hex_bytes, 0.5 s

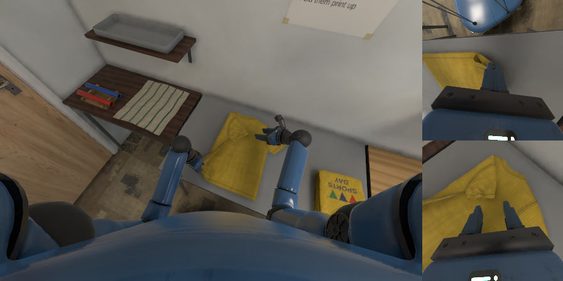R 261 715 453, -43 71 56, 79 0 62, 47. L -61 759 271, 24 97 -10, -75 25 62, 3. Base. Head 0 60. Camera 821, 0 87 50, 100 0 0

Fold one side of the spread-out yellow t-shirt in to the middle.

80080080080080080081485E9098119FE77478BFFF800800800800800
